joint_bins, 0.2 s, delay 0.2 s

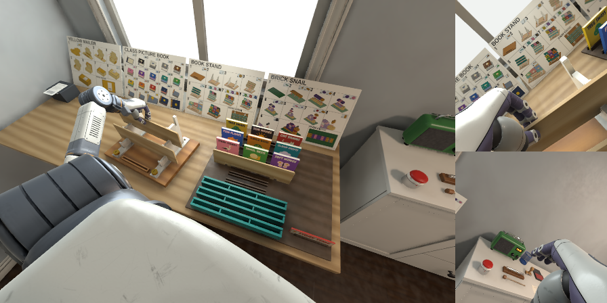R joints -29 64 31 130 36 -43 38, 501 -405 377, 53 0 -85, 85 0 53, 96, tips 15 -12 123, 21 106 124, 4 106 125, -13 107 122, -28 104 102. L joints -11 44 48 78 62 -69 -37, 380 698 187, 7 2 -100, -99 -12 -7, 0, tips 14 -40 125, 23 -56 125, 6 -56 125, -10 -43 56, -22 -42 51. Torso joints 807. Base. Head 37 52. Camera 110 45 751, 49 36 -79, 60 -80 0

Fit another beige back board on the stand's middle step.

128 128 127 128 128 128 128 255 128 128 128 128 128 128 128 128 128 128 128 128 128 128 128 128 128 128 127 128 128 127 0 128 128 128 128 128 128 128 128 128 128 128 128 128 128 128 128 128 128 128 128 128
